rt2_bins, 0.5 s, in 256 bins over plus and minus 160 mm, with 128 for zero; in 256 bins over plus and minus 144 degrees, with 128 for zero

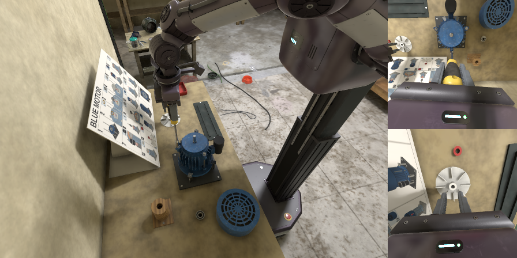R 538 -334 84, 0 0 -100, -100 0 0, 26. L 534 -3 366, -1 2 -100, 10 99 2, 33. Base. Camera 570 475 821, -13 -65 -75, -97 23 -3

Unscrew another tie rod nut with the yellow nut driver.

0 128 128 128 128 128 128 195 130 131 127 128 128 73 255 128 128 128
